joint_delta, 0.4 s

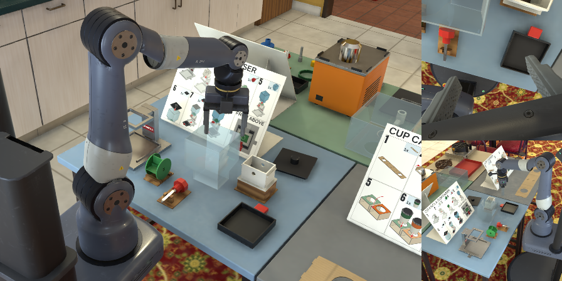R joints 21 13 92 0 75 -48, 404 -129 265, -1 0 -100, 46 -89 0, 86. Torso joints 429. Base. Camera -583 -626 991, 72 39 -57, 50 -86 4

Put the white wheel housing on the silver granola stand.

R518626444498427258500 B500500500
